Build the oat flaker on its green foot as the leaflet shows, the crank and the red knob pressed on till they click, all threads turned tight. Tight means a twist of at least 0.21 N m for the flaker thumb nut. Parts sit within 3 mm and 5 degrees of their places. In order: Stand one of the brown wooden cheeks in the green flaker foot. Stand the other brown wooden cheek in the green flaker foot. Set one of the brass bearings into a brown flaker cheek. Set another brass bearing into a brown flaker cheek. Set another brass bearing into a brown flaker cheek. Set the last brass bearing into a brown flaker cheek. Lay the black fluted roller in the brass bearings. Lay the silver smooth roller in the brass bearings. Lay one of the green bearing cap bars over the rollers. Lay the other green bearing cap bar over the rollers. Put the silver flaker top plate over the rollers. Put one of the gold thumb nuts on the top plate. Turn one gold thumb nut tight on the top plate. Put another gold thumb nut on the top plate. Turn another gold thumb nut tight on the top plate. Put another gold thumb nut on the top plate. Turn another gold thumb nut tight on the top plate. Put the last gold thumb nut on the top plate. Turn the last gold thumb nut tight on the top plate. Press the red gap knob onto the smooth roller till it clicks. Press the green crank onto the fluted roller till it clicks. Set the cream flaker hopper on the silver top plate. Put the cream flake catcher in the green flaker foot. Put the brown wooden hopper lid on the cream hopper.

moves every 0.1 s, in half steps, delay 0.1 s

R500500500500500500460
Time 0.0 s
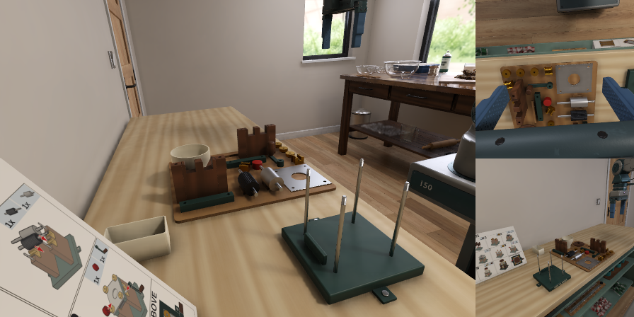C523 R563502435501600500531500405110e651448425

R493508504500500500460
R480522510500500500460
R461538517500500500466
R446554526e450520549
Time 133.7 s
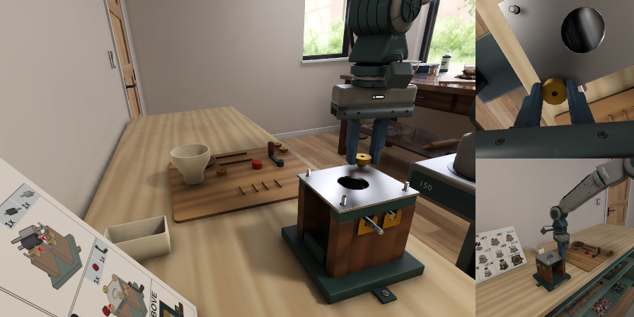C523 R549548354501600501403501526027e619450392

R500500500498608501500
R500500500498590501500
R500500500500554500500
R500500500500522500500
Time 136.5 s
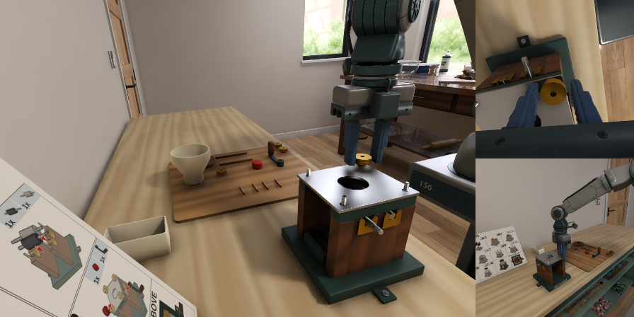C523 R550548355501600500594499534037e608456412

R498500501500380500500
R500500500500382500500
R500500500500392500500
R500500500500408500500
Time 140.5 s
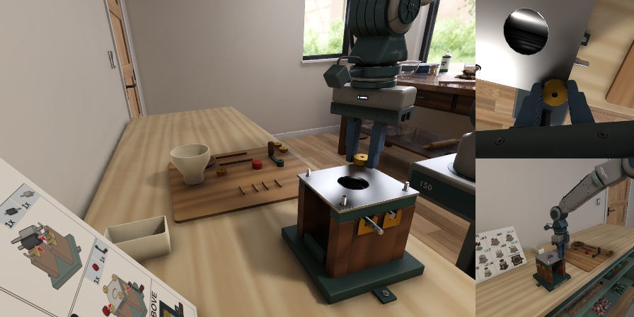C523 R549549354501600500432500574037e620450390

R503500501500396500500
R500502500500384500500
R500500500500380500500e491502517
R500500500500380500500
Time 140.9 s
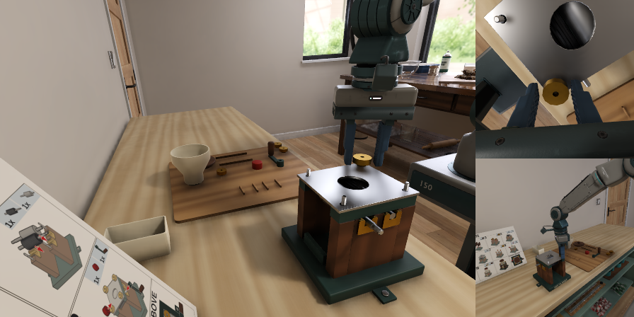C523 R550549354501600500400501502037e619450393

R501500502500380500500
R502500499500378500500
R500500500500378500500
R500500500500380500500e490504518
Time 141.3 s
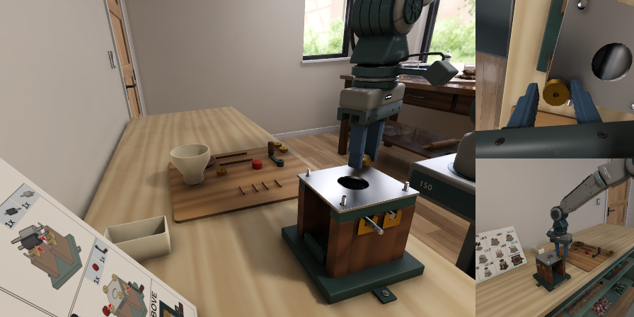C523 R550549354501600500434500424037e618451396

R501500502500380500500
R501500502500380500500
R501500502500380500500
R500500500500380500500e487506522
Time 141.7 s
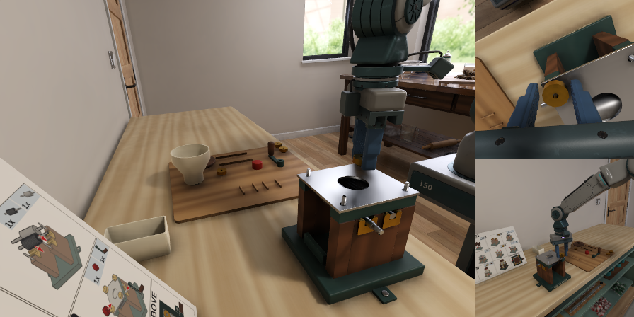C523 R550549355501600500516500401037e616451399

R500500500500378500500
R498500501500378500500
R500500500501380502500
R500500500500380500500e481510530
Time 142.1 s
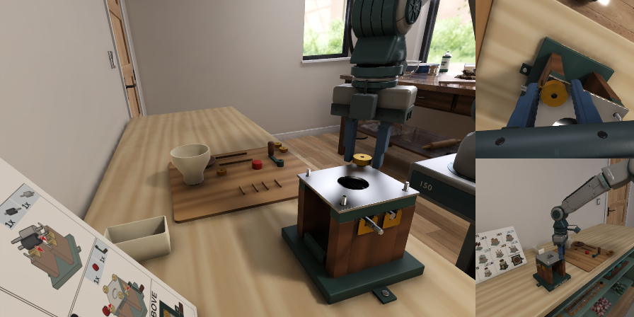C523 R550549355501600500586499449037e613453404

R499500503500380500500
R498500504500380500500
R500500500500380500500e476518538
R499500498500380500500
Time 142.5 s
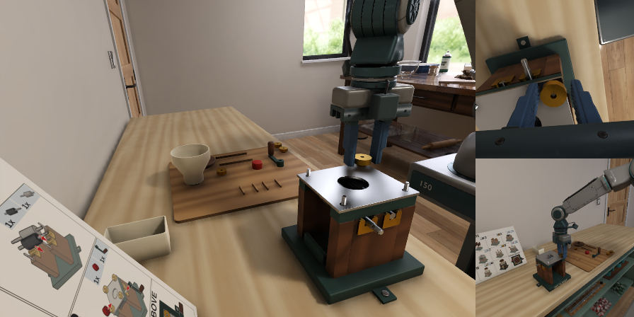C523 R550549355501600500594499533037e609456411

R498500501500380500500
R500500500500380500500e466528544
R502500499500390500500
R498500501500408500500
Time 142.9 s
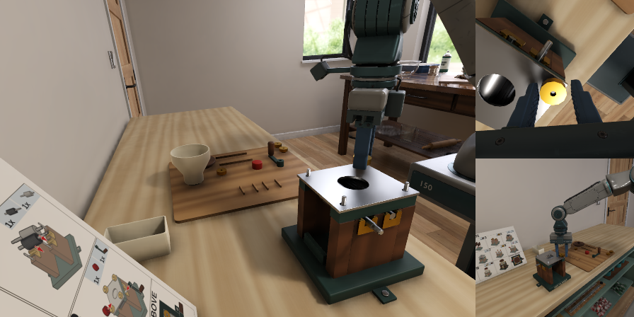C523 R550549355502600500537500593037e602461420

R500500500500444500500
hold
hold
R500500500500500500500
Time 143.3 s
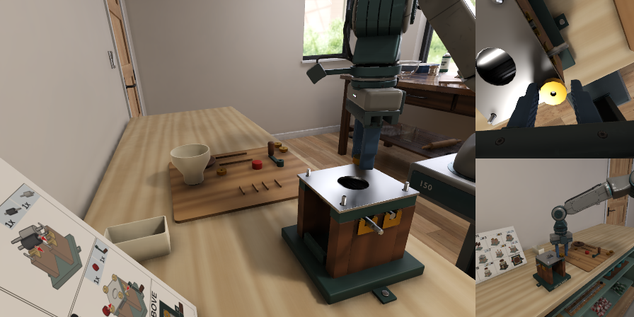C523 R550549355502600500513500599037e600463423

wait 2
R500500500500538500463
R500500500500578500500
R501500502500604500500
R503500501500614500500e532472460
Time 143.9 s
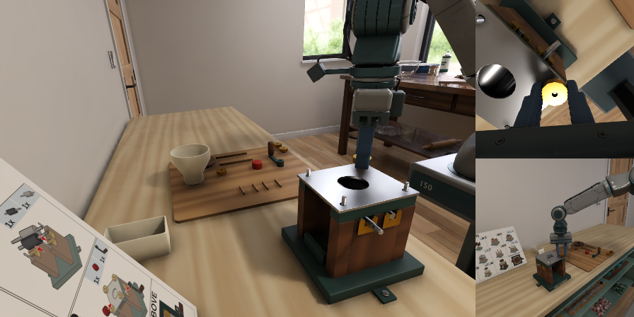C523 R549549355501600499555500583027e604459418

R504500502500620500500
R504500502500622500500
R504500502500622500500
R504500502500622500500
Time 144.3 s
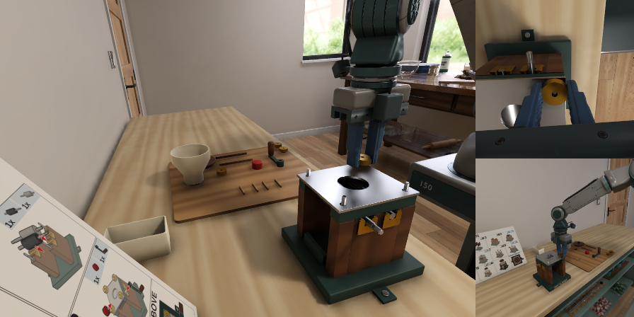C523 R549549355501600499599499511027e610454409

R504500502502622499500e519488470
R504500502502622499500
R504500502500620500500
R504500502500620500500
